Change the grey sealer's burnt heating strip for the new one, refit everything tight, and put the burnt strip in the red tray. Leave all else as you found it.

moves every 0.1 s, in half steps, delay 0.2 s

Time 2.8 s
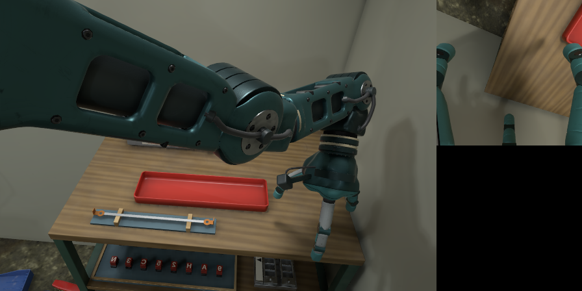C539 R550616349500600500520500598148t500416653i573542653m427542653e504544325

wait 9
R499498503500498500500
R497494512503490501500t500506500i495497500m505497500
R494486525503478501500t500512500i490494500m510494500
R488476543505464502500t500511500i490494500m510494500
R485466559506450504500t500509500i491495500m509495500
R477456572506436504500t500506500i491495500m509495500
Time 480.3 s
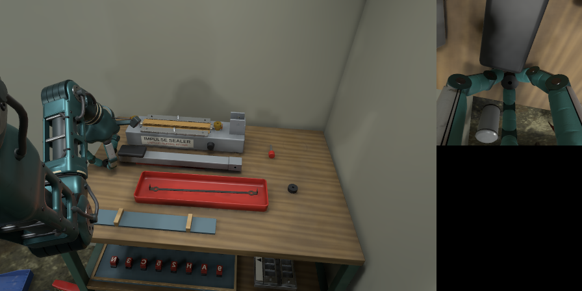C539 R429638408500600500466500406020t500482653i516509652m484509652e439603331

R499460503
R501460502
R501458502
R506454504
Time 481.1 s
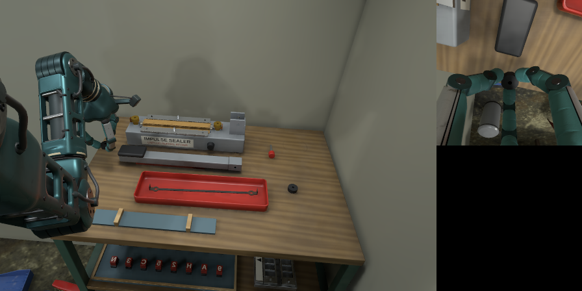C539 R431622410500600501466500406020t500482653i516509652m484509652e438600337

R573474566500504500500
R578480566502504499500
R580488565502504499500
R582494564502504499500
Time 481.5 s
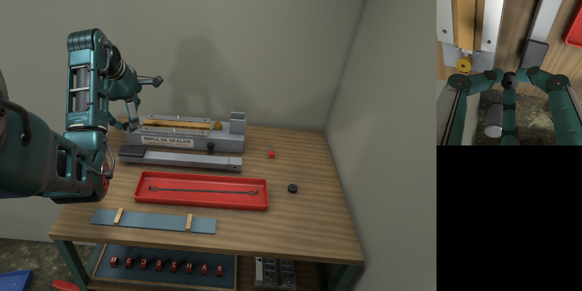C539 R445616422500600499464499407020t500482653i516509652m484509652e442593349

R583498562500504500500
R581502558500504500500
R574506552502504499500
R561508543
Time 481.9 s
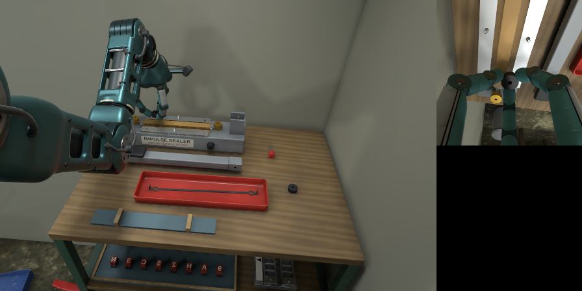C539 R462615435500600499461499408020t500482653i516509652m484509652e450585358

R539512528502502499500
R520518515
R507514506
hold
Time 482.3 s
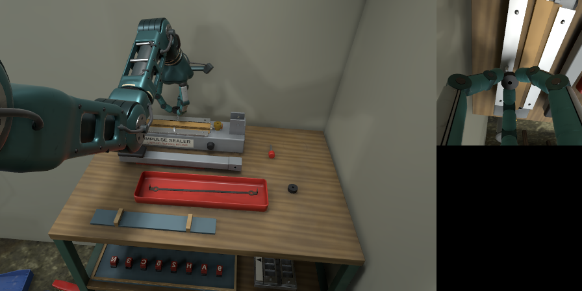C539 R473617443500600499459499409020t500482653i516509652m484509652e457577364

hold
hold
R501508502
R502516504
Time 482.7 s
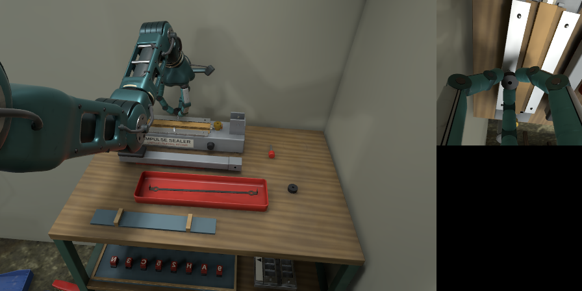C539 R474618444500600500459500409020t500482653i516509652m484509652e457577364

R501518502
R501514502503500501500
R500510500
hold
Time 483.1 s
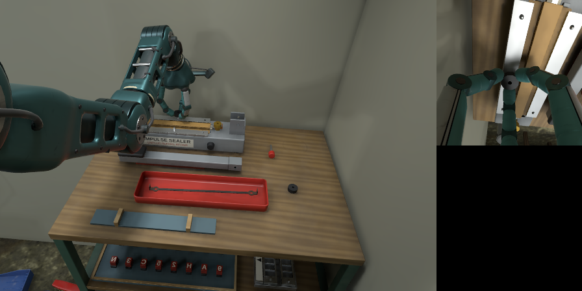C539 R474621444500600500459500409020t500483653i516509652m484509652e457577364

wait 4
R503498501
hold
hold
Rt500502499i496498499m503498499
Rt500499500i499500500m501500500
Ri501500500m499500500
Rt500498500i502501500m499501500
Rt500498500m499501500
Rt500498500i502501500m499501499
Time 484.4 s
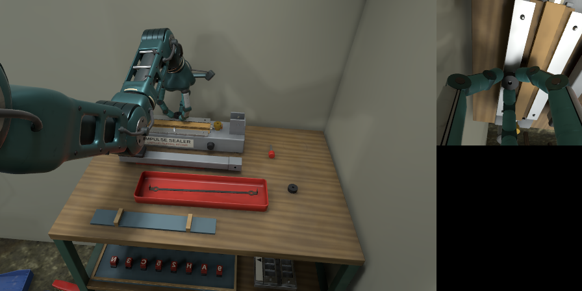C539 R474622444500600501459501409023t500482653i516509653m481511653e458578364

hold
Rt500499500
R499494498
R499486498t500499500
R500478500t500499500m501499501
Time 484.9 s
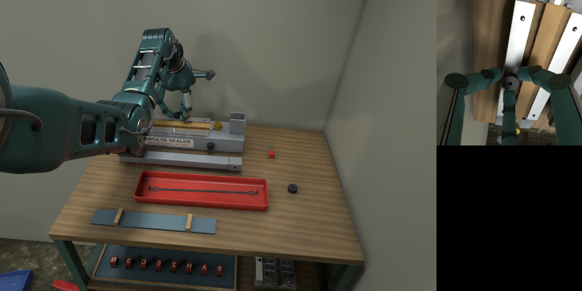C539 R474622444500600501459501409027t500479653i518511653m480512652e458578364

R500474500i501500500
R500478500
hold
hold
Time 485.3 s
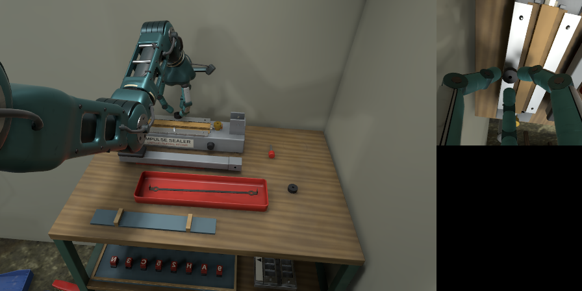C539 R474617444500600501459501409027t500478653i519511653m481511653e458577364

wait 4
R498502501
hold
R500500500
hold
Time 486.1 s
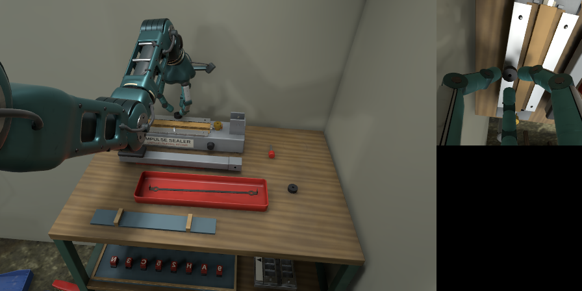C539 R474617444500600501459501409027t500478653i519511653m481511653e458577365

Rt500503500i497498500m503498500
Rt500505500i495497500m505497500
Rt500505500m505497500
Rt500505500i495497500m505497500
Rt500505500i495497500m506497500
